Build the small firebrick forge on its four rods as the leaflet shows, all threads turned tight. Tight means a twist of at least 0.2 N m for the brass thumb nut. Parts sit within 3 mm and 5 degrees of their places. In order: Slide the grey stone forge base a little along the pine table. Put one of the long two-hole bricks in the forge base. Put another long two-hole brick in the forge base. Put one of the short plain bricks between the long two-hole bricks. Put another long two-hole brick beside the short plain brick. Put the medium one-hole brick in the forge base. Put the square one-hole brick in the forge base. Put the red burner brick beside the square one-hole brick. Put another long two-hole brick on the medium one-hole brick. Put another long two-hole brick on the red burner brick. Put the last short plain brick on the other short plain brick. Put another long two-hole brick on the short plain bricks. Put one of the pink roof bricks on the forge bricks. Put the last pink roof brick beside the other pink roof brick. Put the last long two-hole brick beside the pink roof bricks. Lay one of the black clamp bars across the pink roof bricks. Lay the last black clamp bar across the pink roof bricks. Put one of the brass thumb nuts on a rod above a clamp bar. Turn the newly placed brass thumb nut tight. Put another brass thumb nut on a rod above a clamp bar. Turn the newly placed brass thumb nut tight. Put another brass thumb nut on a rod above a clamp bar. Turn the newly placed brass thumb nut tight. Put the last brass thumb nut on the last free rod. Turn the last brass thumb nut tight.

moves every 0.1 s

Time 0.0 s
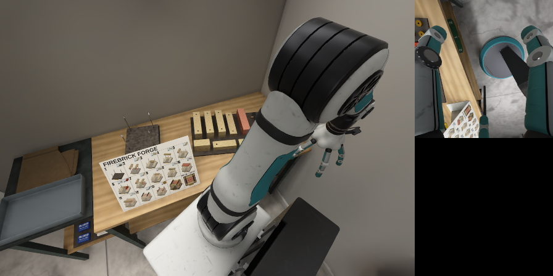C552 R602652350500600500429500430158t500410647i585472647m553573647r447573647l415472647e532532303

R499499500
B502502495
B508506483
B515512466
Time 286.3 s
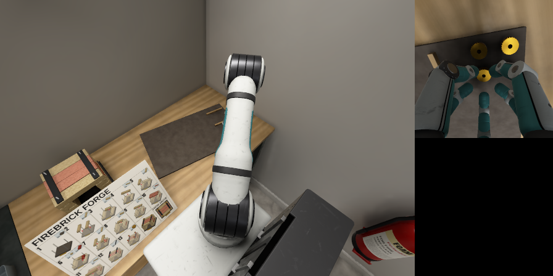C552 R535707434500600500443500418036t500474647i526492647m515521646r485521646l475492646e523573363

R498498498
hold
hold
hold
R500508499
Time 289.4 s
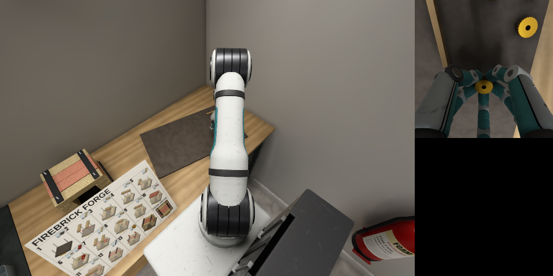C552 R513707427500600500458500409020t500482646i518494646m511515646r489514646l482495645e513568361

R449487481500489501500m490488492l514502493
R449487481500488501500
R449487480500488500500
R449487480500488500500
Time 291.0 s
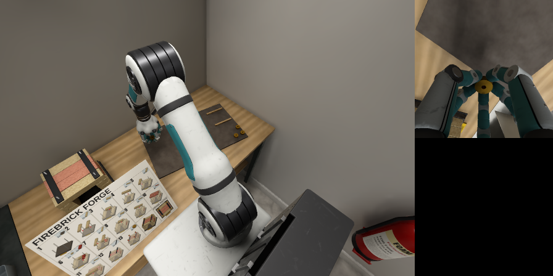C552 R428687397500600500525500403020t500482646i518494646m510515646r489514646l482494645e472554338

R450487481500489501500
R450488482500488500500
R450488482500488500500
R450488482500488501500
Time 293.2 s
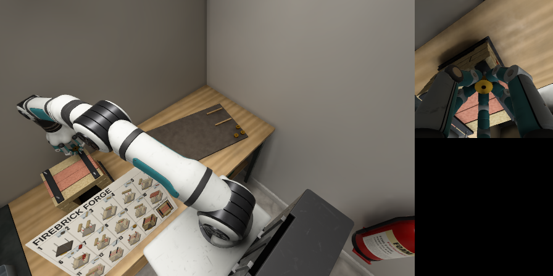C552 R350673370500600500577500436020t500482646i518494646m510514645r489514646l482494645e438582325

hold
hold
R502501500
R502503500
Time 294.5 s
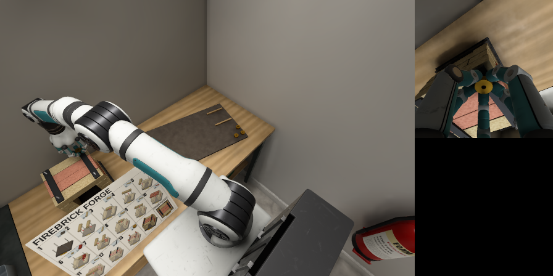C552 R351677371500600500577500436020t500482646i518494646m510514645r489514646l482494645e438584325

R501503500
R502500500
Ri487504493m490489492r511489491l513502493
hold
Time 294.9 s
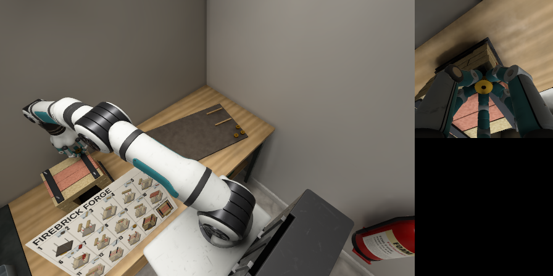C552 R350677371500600500577501436020t500482646i518494646m510514645r489514645l482494645e437584326

R502500500500504500500
R502500500500522500500
R502500500500542500500
R502500500500552500500
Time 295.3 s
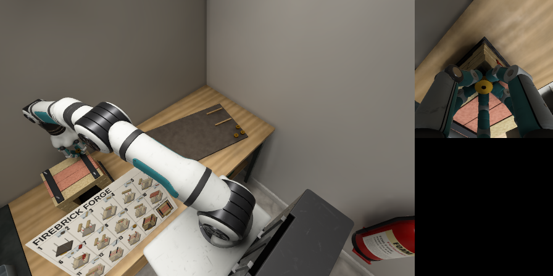C552 R350677371500600500553501416020t500482646i518494646m510515645r489514645l482494645e437584326

R502500500500554500500
R502500500500555500500
R502500500500555500500
R502500500500555500500
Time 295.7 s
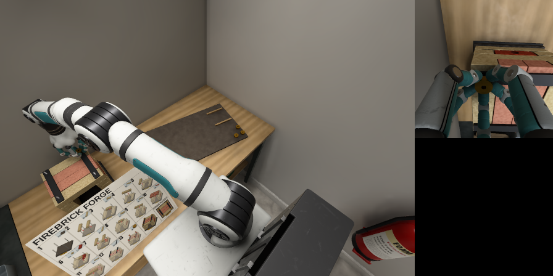C552 R350678371500600500477500403020t500482646i518494646m510515645r489514645l482494645e437584325

R502500500500555500500
R502500500500555500500
R502500500500554500500
R502500500500554500500
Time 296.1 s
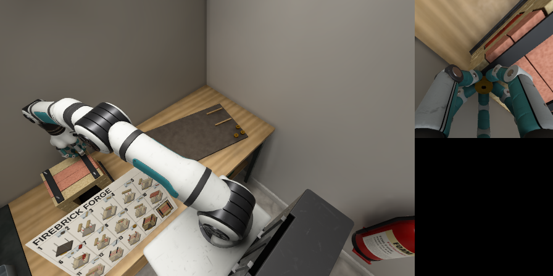C552 R350678371500600500415500448020t500482646i518494646m510515645r489514645l482494645e437584325

R502500500500555500500
R502500500500555501500t500511494m491489492l514501493
R502500500500555501500
R502500500500555500500
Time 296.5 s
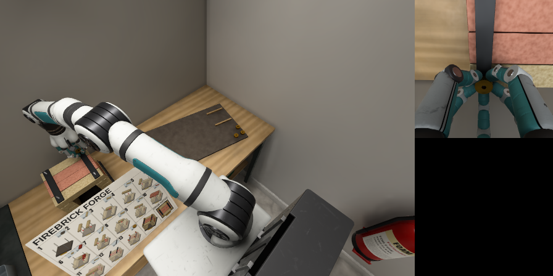C552 R350678371500600500403500525020t500482646i518494646m510514645r489514645l482494645e437584325

R502500500500555500500
R502500500500554500500
R502500500500554500500
R502500500500555500500
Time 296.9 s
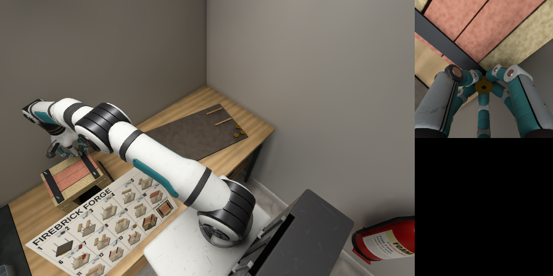C552 R350678371500600500450500587020t500482646i518494646m511514645r489514645l482494645e437585326

R502500500500555500500
R502500500500554501500
R502500500501554500500
R502500500500555500500
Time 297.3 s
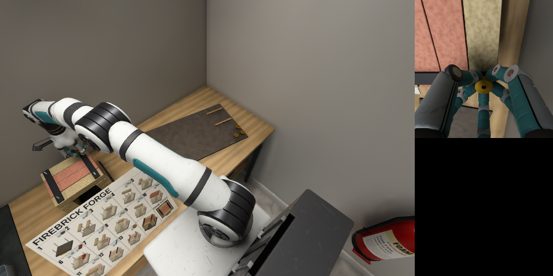C552 R350678371500600500527500596020t500482646i518494646m511514645r489514645l483494645e437585326

R502500500500555500500
R502500500500554500500
R502500500501554500500
R502500500501554500500
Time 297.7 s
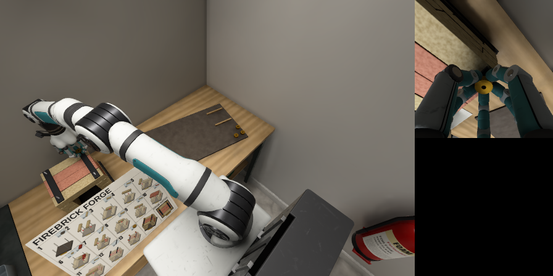C552 R350678371500600500588500548020t500482646i518494646m511514645r489514645l482494645e437585326

R502500500500554500500
R502500500500554500500
R502500500500541500500
R502500500500519500500
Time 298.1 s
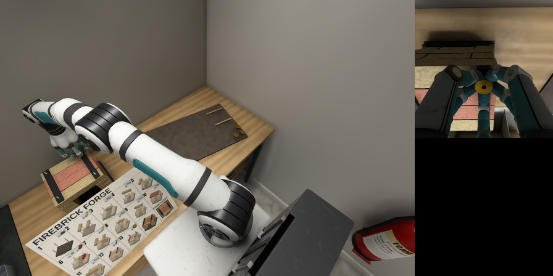C552 R350678371500600500597500477020t500482646i518494646m511514645r489514645l483494645e437585326

R502500500500505500500
hold
Ri487505493m490490493r510489492l513500494
Rt500505497i494502497m495495497r505495496l506500497
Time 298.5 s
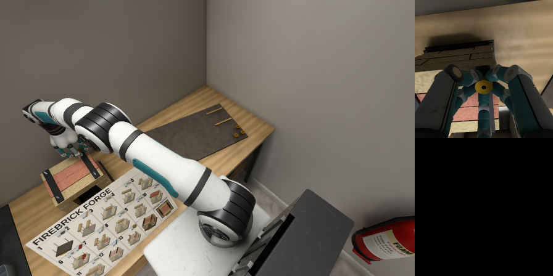C552 R350678371500600500596500473020t500482646i518494646m511514645r489514645l482494645e437585326

Rt500499500i500499500m500499500r501500500l500501500
R502500500500499500500m501500500r500501500l499500500
Ri501500500m501501500
R502500500500498500500t500499500r500501500l499499500
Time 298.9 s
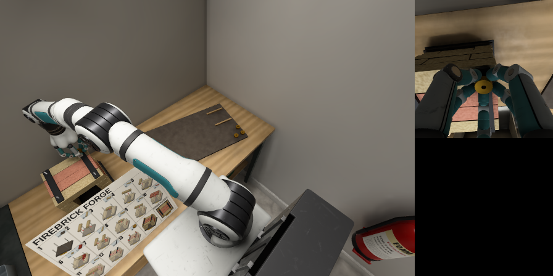C552 R350678371500600500596500473023t500480646i520493646m512516646r488516646l481494646e437585326

R502500500500497500500i502500500m501501500r499501500
R502500500500484500500t500496500i504499500m502503500r498504500l496498500
R502499500500464500500t500496500
R501498500500451501500i502499500r499502500l498499500
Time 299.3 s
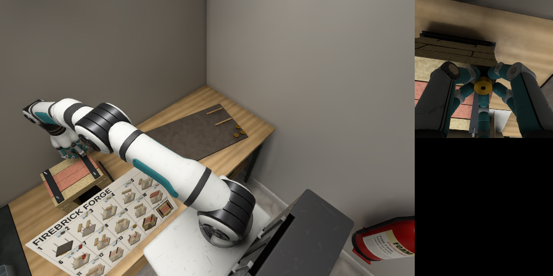C552 R351678371501600500600499499029t500477646i522493646m513518646r487518646l478492646e437585325

R501498500500447501500t500498500i501499500m501502500r499502500l498500500
R502498500500446500500i501500500m501502500
R502498500500446500500t500499501m501502501r499502501l498500501
R501498499500446500500r499501501
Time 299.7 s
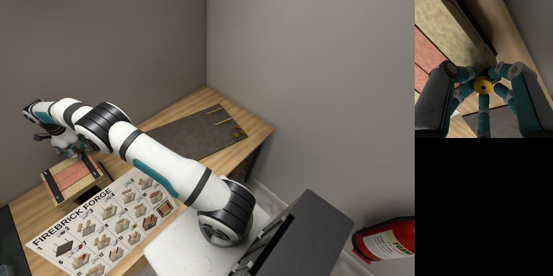C552 R351678371500600500564500577034t500475647i524492646m515520646r485520646l476492646e437584325

R502498500500446500500i501500501
R502499500500446500500t500499500
R502499500500447500500
R502499499500447500500
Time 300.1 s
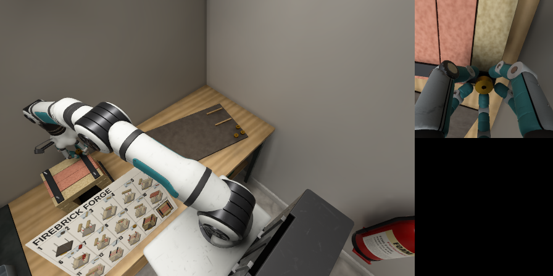C552 R351678371500600501490499600036t500474647i525492647m515521647r485521647l475492647e437584325

R501498500500446500500
R501498500500446499500
R502499500500446499500
R502499500499446500500
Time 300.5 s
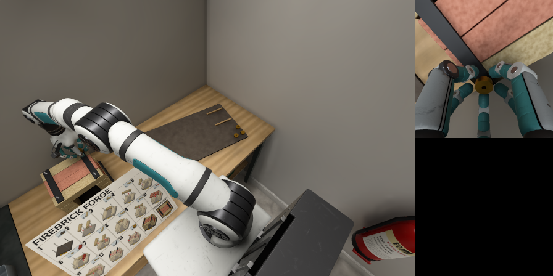C552 R351678371500600500422500562036t500474647i525492647m515521647r485521647l475492647e437584325

R502498500499446500500
R502498500500446500500
R501498499500446500500
R501499499500447500500
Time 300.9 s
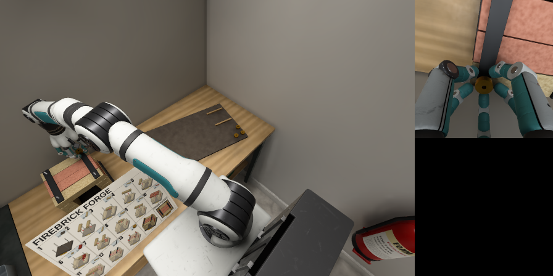C552 R350678371500600500401500488036t500474647i525492647m515521647r485521647l475492647e437584325

R501499500500447500500
R502499500500446500500
R502498500500446500500
R502498500500446500500
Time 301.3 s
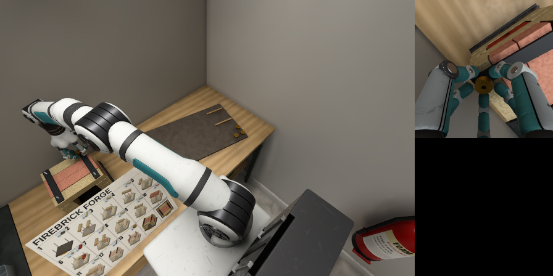C552 R351678371500600500439501421036t500474647i525492647m515521647r485521647l475492647e437584325

R502498500500446500500
R502499500500446500500
R501499500499447500500
R501498500499447500500
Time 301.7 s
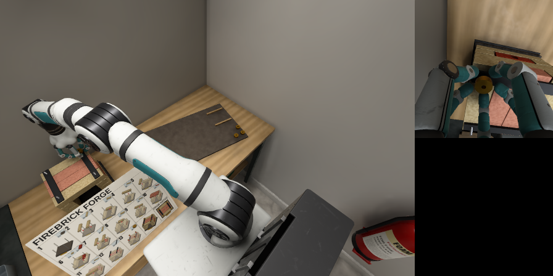C552 R350677371500600500513500401036t500474647i525492647m515521647r485521647l475492647e437585325

R502498500500446500500
R503499499500446501500
R502499499500453501500
R501498500500473500500
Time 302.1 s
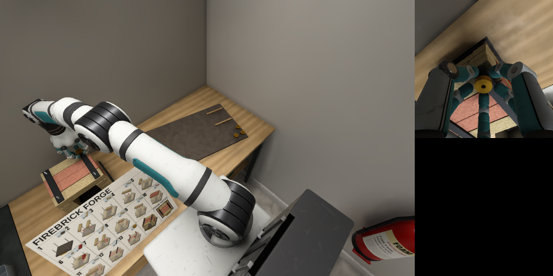C552 R351677371500600500575500433036t500474647i525492647m515521647r485521647l475492647e437584325

R501499500500491500500
hold
R502498500500500500500
hold
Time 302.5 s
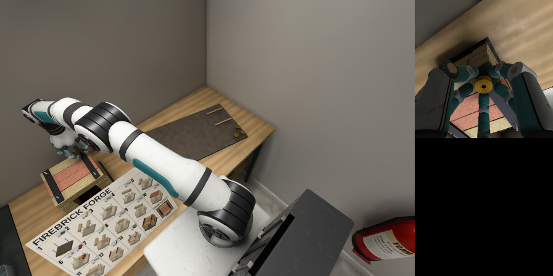C552 R351677371500600500577500436036t500474647i525492647m515521647r485521647l475492647e437584325

hold
Rt500503500i497501500m498498500r501498500l503501500
Rt500506500i494502500m497495500r503496500l505502500
Rr503496500l505502500
R502499500500501500500t500506500i494502500m497495500r503496500l505502500
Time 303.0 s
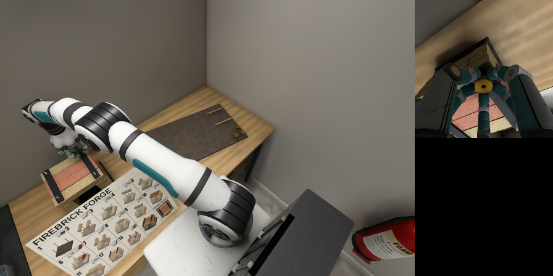C552 R351677371500600500577500436026t500479647i520494647m512517647r487518647l480494647e437584325

R502499500500502500500t500505500i495501500m497496500r503496500l505502500
R502499500500506500500t500503498i496501498m497497498r502497498l504501498
R502499500500523501500t500507496i490503494m494492494r505493495l509503495
R502499500500542501500t500510494i486505491m491488491r508489492l514504492
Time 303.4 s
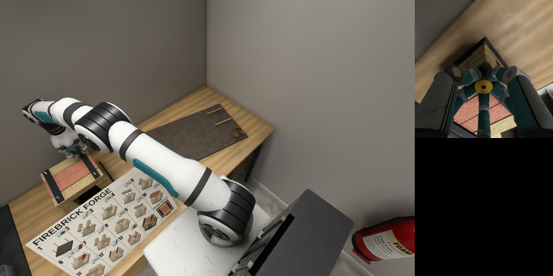C552 R351677371500600500566500425022t500480647i517494647m511515647r489516646l482495647e437584325

R502498500500552500500t500511494i485505491m491487491r508488492l515504491
R501498500500554500500t500511494
R501498500500554500500r508488492
R502498500500554500500i486506491
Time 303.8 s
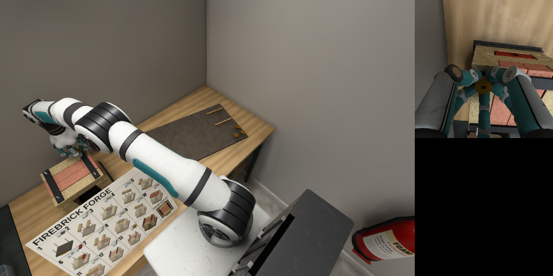C552 R351678371500600500484500401021t500481646i517494646m511515646r490516645l482495646e437584325

R502498500500554500500r507487492l514503492
R502498500500554500500
R502498500500554500500
R502498500501554500500
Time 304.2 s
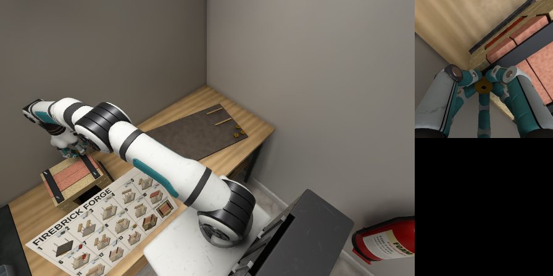C552 R351678371500600500419500442021t500481646i517495646m511515646r490516645l482495646e437584325

R502498500501553500500
R502498500500553500500
R502498500500554501500
R502498500500554501500
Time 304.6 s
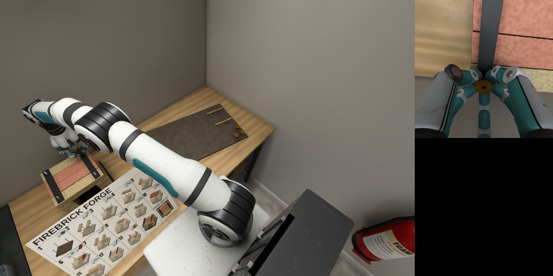C552 R351678371500600500400500507021t500481646i517495646m511515646r490515645l483495646e437584325

R502498500500554500500i486506492r506487493l514502492
R502498500500554500500
R502498500500554500500
R502498500500554500500
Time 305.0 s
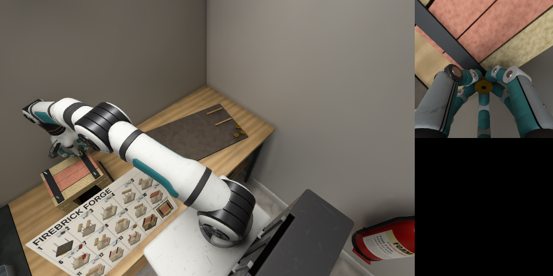C552 R351678371500600500443500582021t500481646i517495646m511515646r489515646l483494646e437584325

R502498500500554500500
R502498500500554500500
R502498500500554500500
R502498500500554500500
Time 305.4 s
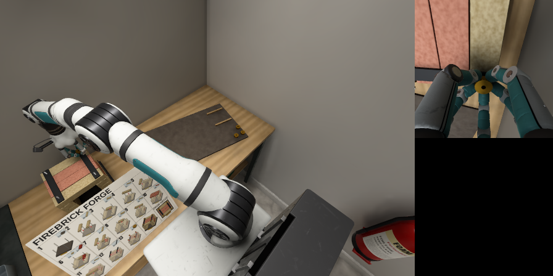C552 R351678371500600500519500598021t500481646i517495646m510515646r489515646l483494646e437585326

R502498500501554500500
R502498500501554500500
R502498500500554501500
R502498500500554501500
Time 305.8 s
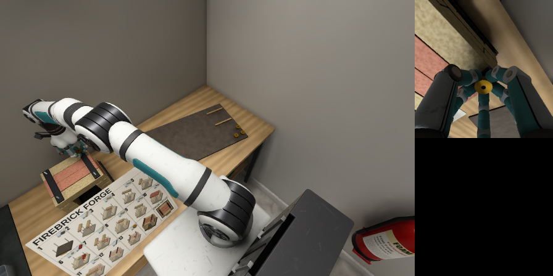C552 R351678371500600500583500555021t500481646i517495646m510515646r489515646l483494646e437585326

R502498500500554500500
R502498499500553500500
R502498499500553500500t500511494m493486492l514504492
R502498499500540500500
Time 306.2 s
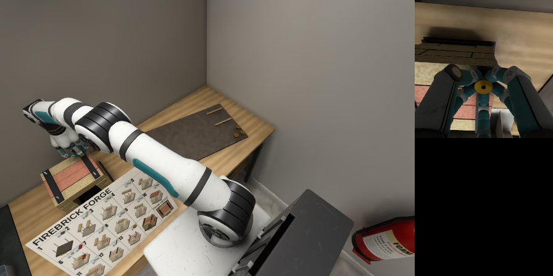C552 R351678371500600500598500482021t500481646i517495646m511514646r489515646l483494646e437584325

R502498500500519500500
hold
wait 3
R502497499
hold
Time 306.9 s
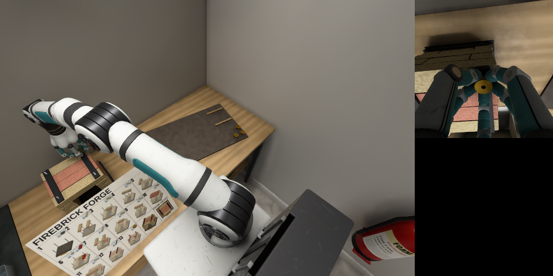C552 R351678371500600500596500474021t500481646i517494646m511514646r489515646l482494646e437584325

hold
Rt500508496i490505495m494491495r504491496l510503495
Rt500502499i497501499m498497499r501497499l503501499
Rt500499500i501500500m501500500r500501500l499500500
hold
R502498500500499500500t500500499m500501499r499501499l499500499
R502498500500494500500t500500499i500500499m500501499
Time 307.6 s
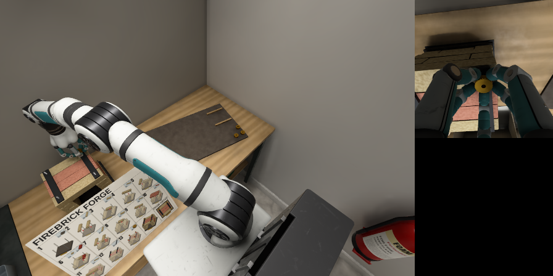C552 R351678371500600500596500474024t500479647i519493647m512516647r489516646l481494646e437584325

R502498500500476500500t500497499i503499499m502503499r498502499l497499499
R502498500500458500500t500495500i506498499m503504500r497504500l495498500
R502499500500449500500i506498500m503504501r497504501
R501499500500446500500t500498501i504499501l497499501
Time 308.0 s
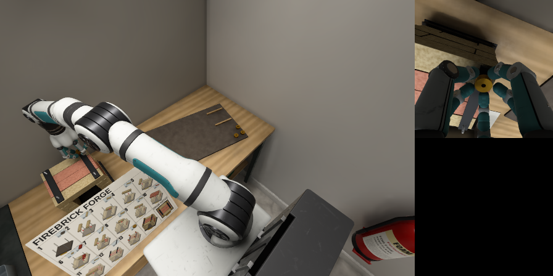C552 R351677371500600500597500526033t500474646i523492646m514519646r486519645l477492646e437584325

R501499500500446500500
R502499500500446500500
R502499500500446500500
R502498500499446500500
